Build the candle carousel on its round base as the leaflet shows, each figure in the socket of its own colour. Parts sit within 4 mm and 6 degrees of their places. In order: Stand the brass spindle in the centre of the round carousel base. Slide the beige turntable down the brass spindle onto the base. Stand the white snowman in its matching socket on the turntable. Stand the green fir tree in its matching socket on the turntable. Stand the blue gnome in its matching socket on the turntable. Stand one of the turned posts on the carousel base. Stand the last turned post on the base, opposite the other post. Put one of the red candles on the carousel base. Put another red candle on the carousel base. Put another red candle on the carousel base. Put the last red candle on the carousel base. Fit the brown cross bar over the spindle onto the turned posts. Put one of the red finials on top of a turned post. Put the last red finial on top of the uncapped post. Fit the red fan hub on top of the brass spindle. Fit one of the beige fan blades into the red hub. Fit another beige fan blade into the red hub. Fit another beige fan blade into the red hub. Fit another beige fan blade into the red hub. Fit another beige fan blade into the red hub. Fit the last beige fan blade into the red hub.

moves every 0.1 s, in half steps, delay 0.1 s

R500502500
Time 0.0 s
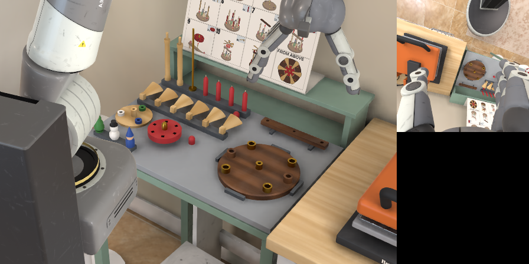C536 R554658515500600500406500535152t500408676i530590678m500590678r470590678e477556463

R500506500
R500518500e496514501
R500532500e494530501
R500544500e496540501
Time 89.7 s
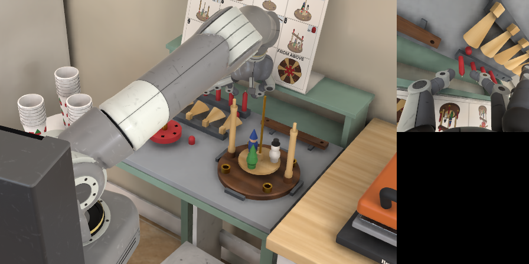C536 R538748639494591541401491506032t500470676i530625657m500526678r470625657e519646523

R500516500t500504500m500495500
R500510500t500504500m500495500
Rt500504500m500495500
Rt500504500m500495500
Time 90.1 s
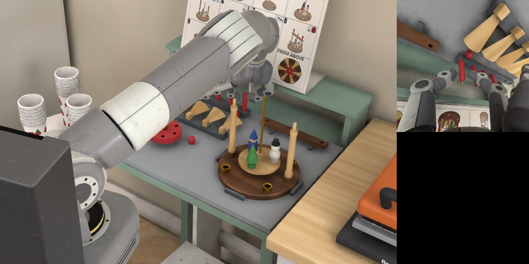C536 R538750639494591541401491506023t500474676i530625657m500521678r470625657e519648523

Rt500504500m500495500
Rt500504500m500495500
Rt500504500m500495500
Rt500504501m500495500
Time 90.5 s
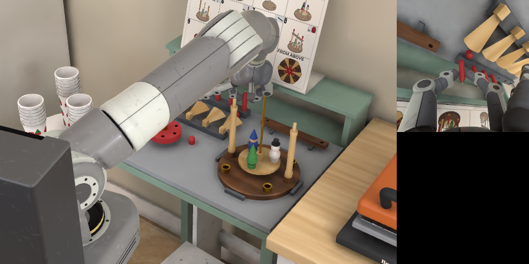C536 R538750639494591541401491506013t500479675i530625657m500515678r470625657e519648523

Rt500501499i500499501m500496498r500499501
Rt500504498i500495504m500492496r500495504
Rt500506497i500493506m500488494r500493506
Rt500507497i500492506r500492506
Rt500507498i500492506r500492506
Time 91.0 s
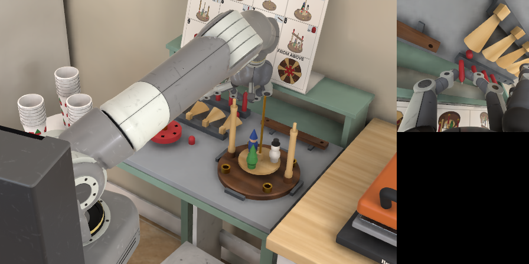C536 R538751639494591541401491506009t500480676i530621660m500513678r470621660e519648523

R500500500i500492506m500489496r500492506
R500492500i500492505r500492505
R500482500i500492505r500492505
R497466496i500492505r500492505
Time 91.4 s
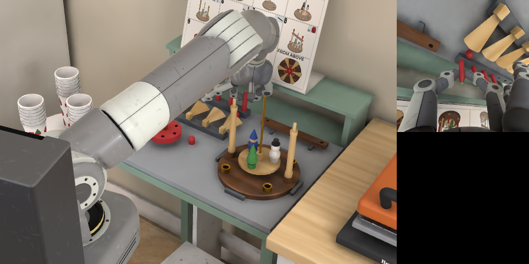C536 R538750639494591541401491506009t500480676i530611667m500512678r470611667e519648523

R494454491t500507497i500492505r500492505e498464480
R482444471i500492505r500492505e499446465
R470442451i500491504r500492504
R461442436498498498500
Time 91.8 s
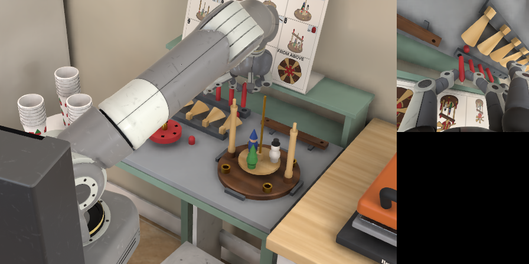C536 R537740636495591541401491506009t500480675i530602673m500513678r470601673e519640519

R455446429
R452452424498500500500i500499501r500497501
R453454420
R453456420498500500500
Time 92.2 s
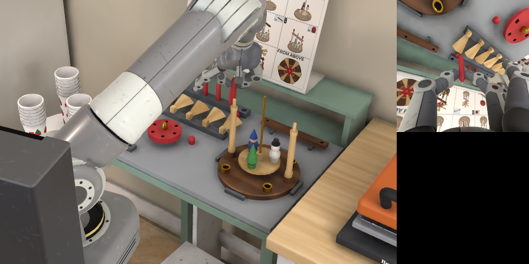C536 R528728620496591541400493506009t500480675i530595676m500513678r470596676e515621505

R455462417
R460466412
R465470409
R479482406
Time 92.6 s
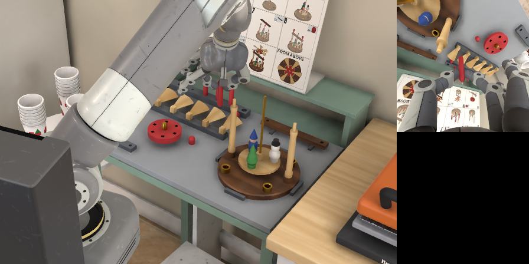C536 R519719604497591541400493507009t500480675i530595676m500513678r470594676e507606489

R497494403
R518508405
R537522409
R551532416500500500500
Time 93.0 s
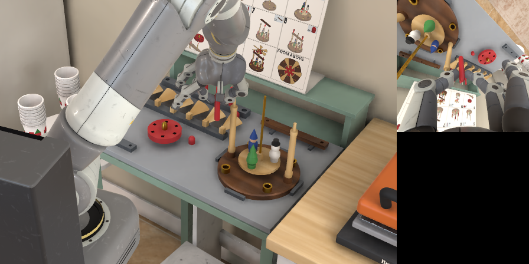C536 R517715583497591540400494506009t500480675i530595676m500513678r470594676e502598473

R558538425
R564544434
R570550441500498500500
R571554449
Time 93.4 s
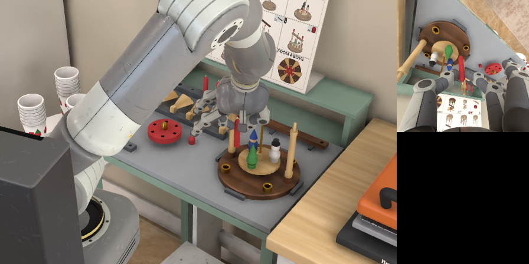C536 R530723563497591541400493506009t500480675i530595676m500513678r470594676e508602461

R569554458500500500500
R553552471
R539548482502500500500
R523538491
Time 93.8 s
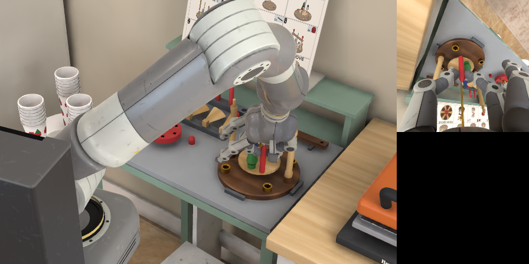C536 R544734555496591541400493505009t500480675i530595676m500513678r470594676e518611455

R509524496
R502512502
R498506502
hold
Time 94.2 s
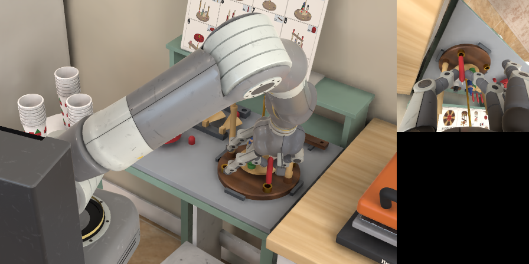C536 R548741553496591542400493505009t500480675i530595676m500513678r470594676e522616454

hold
hold
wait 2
R500504500498502500500
R498506500
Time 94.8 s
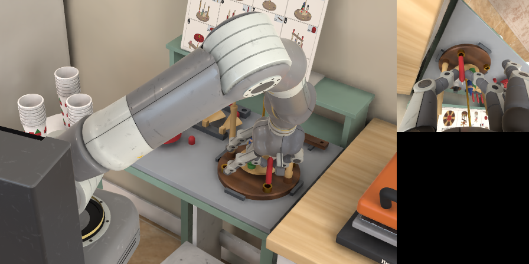C536 R548741553496591542400493505009t500480675i530595676m500513678r470594676e522615455

R498508500498500502500
R500508498
R500510500
R500512500
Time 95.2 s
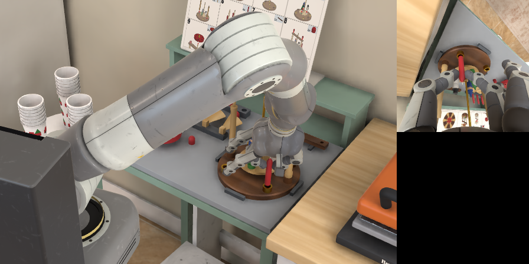C536 R548742553495591541400492506009t500480675i530595676m500513678r470594676e522616455

R500514500
R500516500
R500518500
R500516500
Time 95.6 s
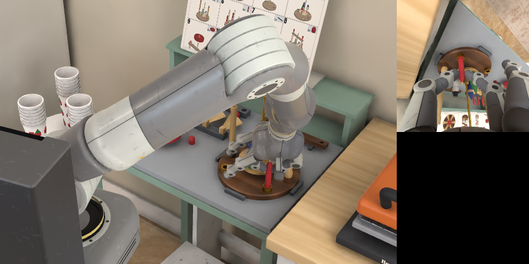C536 R548745553495591541401492506009t500480675i530595676m500513678r470594676e523617456

hold
R498504500
hold
hold
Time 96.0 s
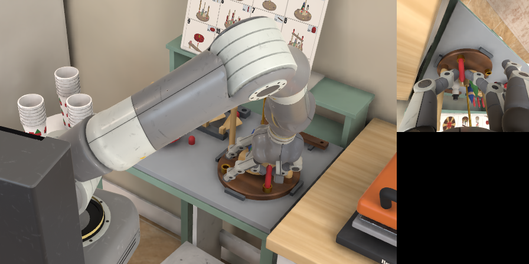C536 R548746553495591541400492506009t500480675i530595676m500513678r470594676e524618457

Rt500505498m500492497
R500504500t500502499m500497499
Rt500499500m500501500
R500502500t500498500m500502500
R500494500t500497500m500503500
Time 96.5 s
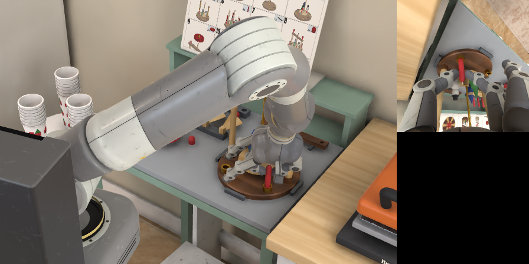C536 R548747553495591541400492506011t500479675i530595676m500514678r470594676e524618457

R500482500t500496500m500504500
R498462500t500488500i500514492m500515500r500514493
R496442503i500517491m500515500r500517491
R487426515t500492501i500517490r500517490
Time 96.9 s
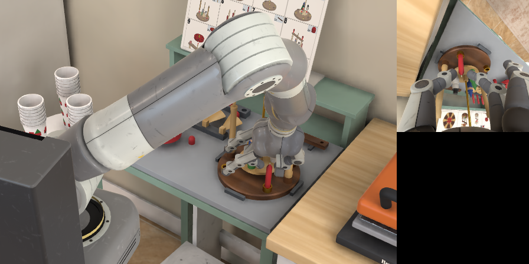C536 R547740553495591541400492506027t500472675i530602673m500523678r470601673e522616455

R478418531498502500500t500497500i500516489r500516489
R478424551i500512490r500514490
R486434570i500509492r500511492
R499448584i500505495
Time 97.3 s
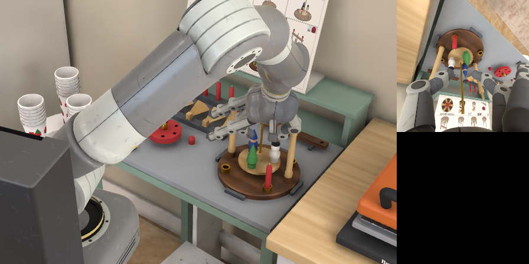C536 R543723561496592540401492507040t500467676i530620661m500531678r470621660e514607457

R507462595
R506480601r500502498
R502492604500502500500
R495504605500502500500
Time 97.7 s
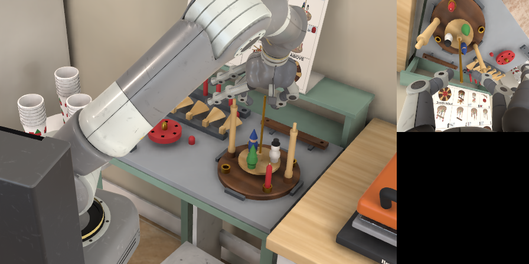C536 R544715580495592540401492507040t500467676i530624657m500531678r470623659e515608470

R488514604
R482524602
R479530598
R477536597
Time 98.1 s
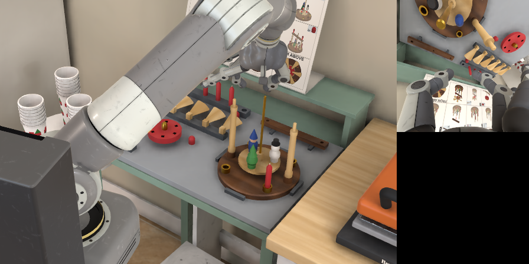C536 R540718605495592539401491507040t500467676i530624657m500531678r470623659e518616489

R474542595
R473546591502498500500
R475550589504498499500
R477552586
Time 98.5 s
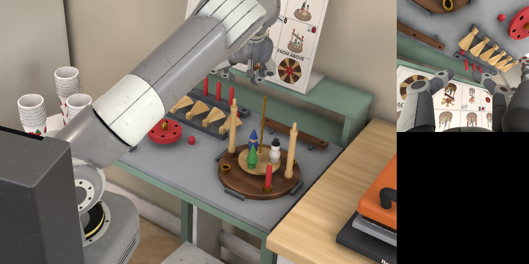C536 R534727626494592539401490506040t500467676i530624657m500531678r470623659e518627508

R478554582
R483552567
R487546549504500497500
R495534527
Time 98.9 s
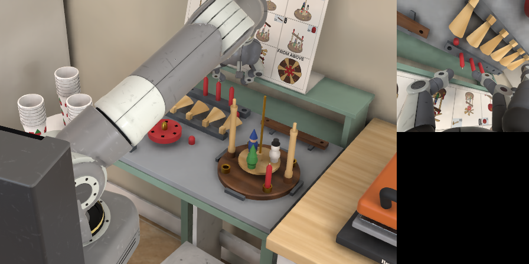C536 R530737641494592540401491506040t500467676i530624657m500531678r470623659e515640523

R500524510
R500514502
R500506500
hold
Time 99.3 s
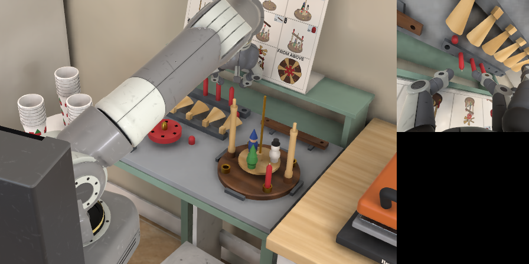C536 R529742645495591541401491506040t500467676i530624657m500531678r470623659e514644527

hold
hold
R500514500t500504500m500495500r500502498
R500528500
R500536500t500504500m500495500
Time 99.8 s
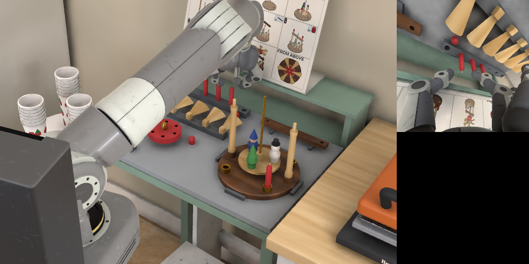C536 R529744645495591541401492506037t500469676i530624657m500529678r470623659e514645527

R500534500t500504501m500495500
R500526500t500504500m500495500
R500516500t500505500m500495500
R500510500t500505500m500495500
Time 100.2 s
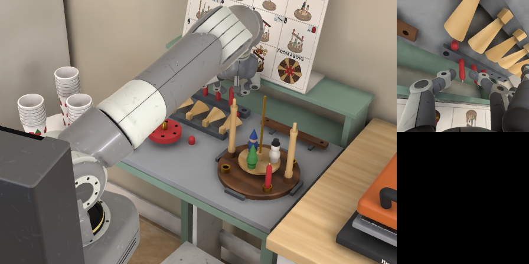C536 R529750645495591541401491506028t500473676i530624657m500524678r470622659e514648528

Rt500505500m500495500
Rt500505500m500495500
Rt500505500m500495500
Rt500505500m500495500
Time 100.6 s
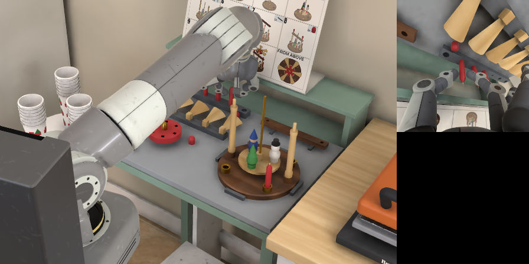C536 R529751645495591541401492506015t500479676i530624657m500517678r470622659e515649528

Rt500505500m500494500
Rt500501500m500497499
Rt500503499i500498502m500493497r500501499
Rt500506497i500495504m500489495r500497502
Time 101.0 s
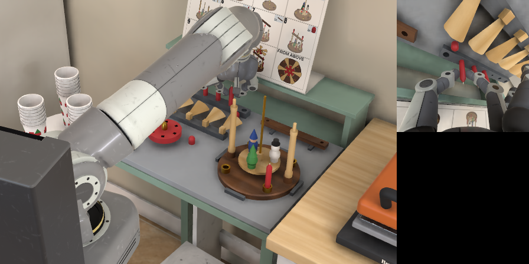C536 R529751645495591541401492506011t500481676i530624657m500515679r470622659e515649528

Rt500508497i500492506m500488495r500493506
Rt500509497i500492506m500488495r500492506
Rt500508497i500492506r500494504
R500500500i500492505r500495503
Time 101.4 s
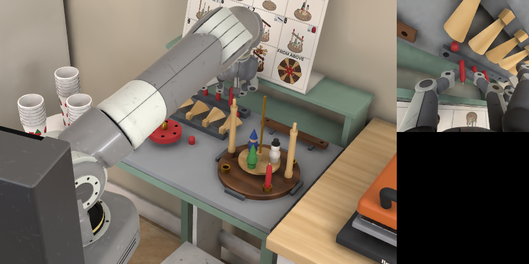C536 R529751645495591541401492506009t500482676i530616663m500514678r470613667e515649528

R500492498i500492505r500493504
R500482498i500492505r500492505
R500474498r500492505
R499472496500504500500i500494504r500493504
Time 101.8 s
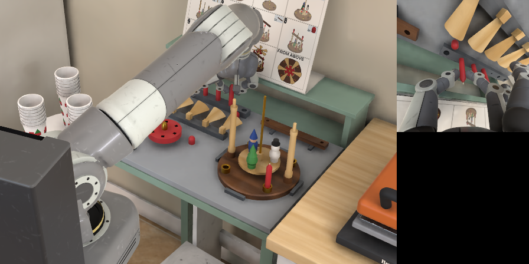C536 R529748645495591541401492506009t500482676i530607669m500514678r470605672e514648528

R500476492500512500500i500494503r500496502e496468489
R499482486500520500500i500494503e491462487
R498484482500528500500i500494503r500498501
R496486478500534500500
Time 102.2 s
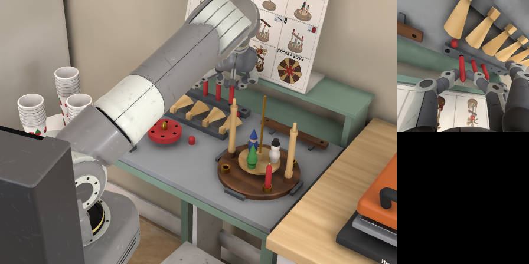C536 R529743643498591542401492515009t500482676i530601673m500514678r470599675e513641526

R495486476500536500500i500496502r500498501
R497488476500536500500
R499490476498536500500
R497490476498536500500
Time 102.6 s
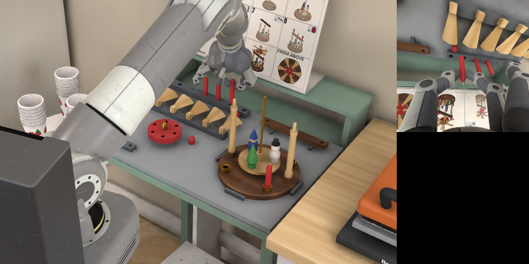C536 R529739638511591541411491544009t500482676i530596675m500514678r470598676e506630525

R497490476500538498500
R497492476500538498500
R495494476498536500500
R497496476498536500500
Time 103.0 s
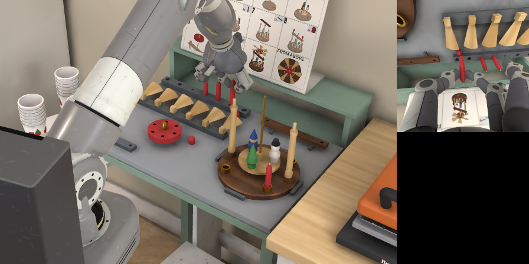C536 R529737633521591537424491565009t500482676i530596675m500514678r470598676e495622527

R500494478500538498500
R498496478500538498500
R498496478498536498500
R499500476498536498500
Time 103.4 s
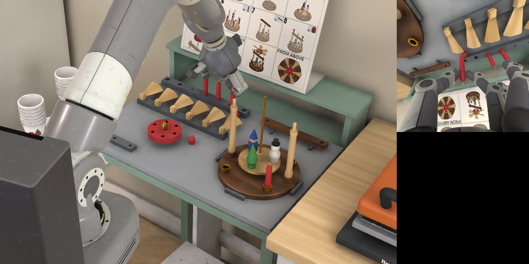C536 R529736627530591530446491584009t500482676i530596675m500514678r470598676e486617529

R500500478500536500500
R498500478500536500500
R500500480498538498500
R502500479498538498500
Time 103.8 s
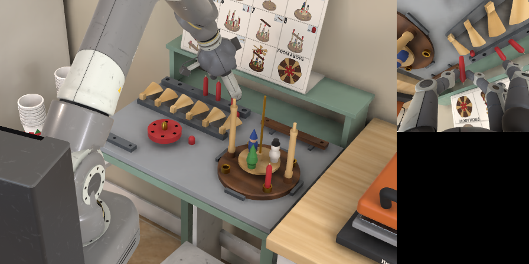C536 R529735621538591518475491596009t500482676i530596675m500514678r470598676e478616532

R502502479500536500500
R502502481500536500500
R502502481498536500500
R502504481498536498500e494508509
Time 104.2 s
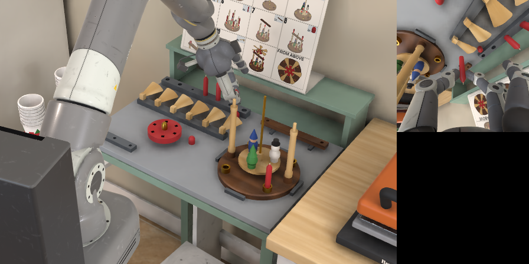C536 R530735617541591507503491600009t500482676i530596675m500514678r470598676e474618535

R505504483500538498500e496510511
R507504482500538500500e494512511
R507504482500536500500
R508506480498536500500
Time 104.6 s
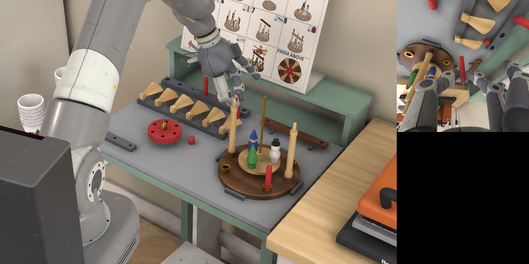C536 R531735612542591495532491594009t500482676i530596675m500514678r470598676e472620538

R509506482498536500500
R511506484500536500500
R511506482500536500500
R513506481500538500500
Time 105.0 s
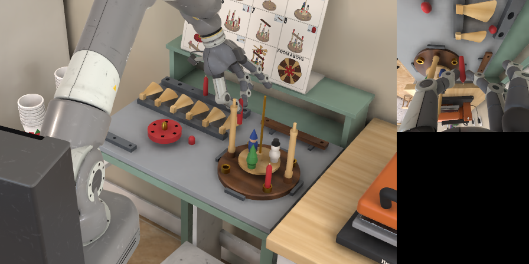C536 R533736608538591483557491582009t500482676i530596675m500514678r470598676e472625541

R513508481500538500500
R514508481498536500500
R516508480498536500500
R516510480500536500500
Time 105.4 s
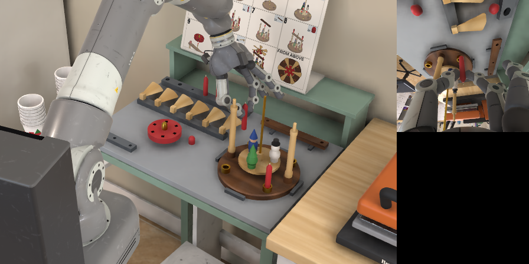C536 R536737604532591472578492563009t500482676i530596675m500514678r470598676e475630544

R516512480500536500500
R516510480500534502500
R515512483500530502500
R511510485500524500500
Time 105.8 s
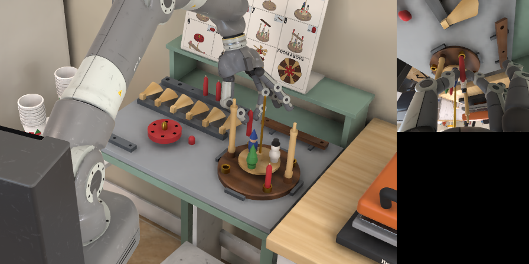C536 R539739600524591466590492542009t500482676i530596675m500514678r470598676e479636545

R508512490500516500500
R505510493500508500500
R502506498500504500500
R500504500
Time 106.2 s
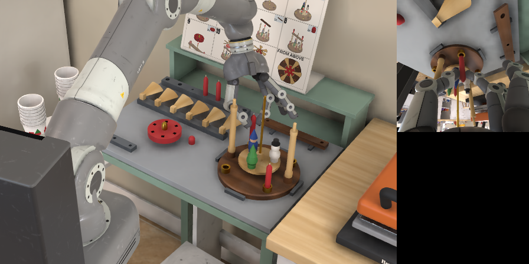C536 R541741597519591463595492529009t500482676i530596675m500514678r470598676e481639546

hold
hold
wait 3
R500506498502500500500
R500510498
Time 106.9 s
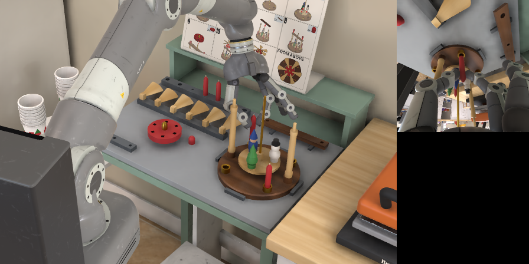C536 R541741597519591463595492529009t500482676i530596675m500514678r470598676e481639546

R500512498
R500516500
R500516500
R500516500
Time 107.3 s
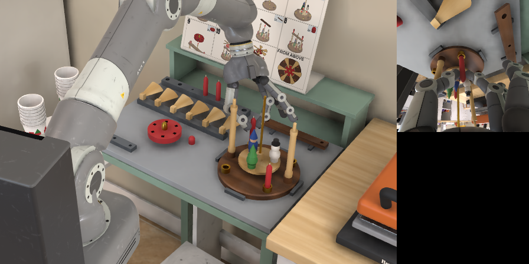C536 R541743597519591463595492529009t500482676i530596675m500514678r470598676e482639546

R500516500
R500514500
R500510500
hold
